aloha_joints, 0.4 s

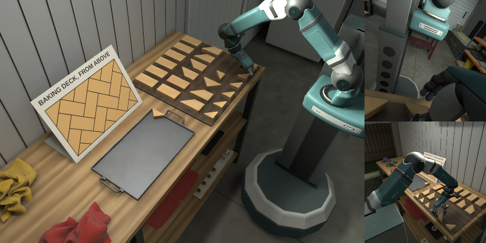R joints 85 45 89 85 -151, 66 -418 58, -29 7 -95, 30 95 -2, 38, tips 15 20 125, 21 73 125, 4 73 125. Torso joints 639. Base. Camera 1250 94 1114, -52 -40 -76, -63 78 3
[1.485, 0.790, 1.553, 1.483, -2.644, 0.39, 0.015, 0.020, 0.125, 0.021, 0.073, 0.125, 0.004, 0.073, 0.125, 0.639, 0.000, 0.000, 0.000]

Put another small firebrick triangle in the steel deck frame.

[1.487, 0.836, 1.553, 1.434, -2.643, 0.40, 0.015, 0.020, 0.125, 0.021, 0.073, 0.125, 0.004, 0.073, 0.125, 0.639, 0.000, 0.000, 0.000]
